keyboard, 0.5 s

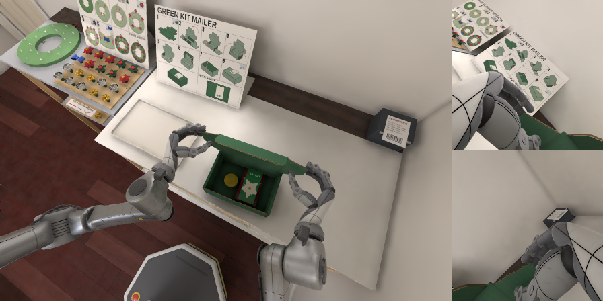R 185 544 177, -32 26 91, 94 0 33, 38, tips 14 24 134, 25 78 135, 7 79 135, -11 78 132. L -91 543 293, 87 25 41, 43 0 -90, 37, tips 14 -24 134, 25 -78 135, 6 -77 136, -11 -79 131. Base. Camera 728, -4 91 41, 100 4 0

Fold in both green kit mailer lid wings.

R> w1 x38 thumb 2 26 -6 index -1 -15 -3 middle 0 -8 -2 ring 0 -6 -1 L> f1 w1 x35 thumb 2 -22 -6 index -1 14 -3 middle 0 11 -2 ring 0 4 -1
